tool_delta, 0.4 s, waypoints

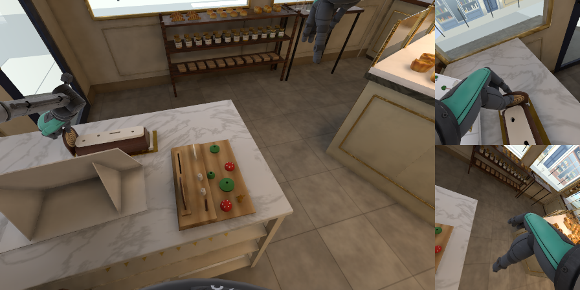R 222 185 485, 0 100 0, 12 0 99, 96, tips 15 -12 123, 21 106 124, 4 106 125, -13 107 122, -28 104 102. L -559 497 527, -16 93 33, 95 6 30, 0, tips 16 -39 124, 17 -54 126, 6 -45 63, -10 -43 56, -22 -42 51. Base. Camera 626, 0 74 68, 100 0 0

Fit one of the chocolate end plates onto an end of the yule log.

R500500500 L493502508498498494500t503487496i502514495m500500500r500500499l501501501 B500500500
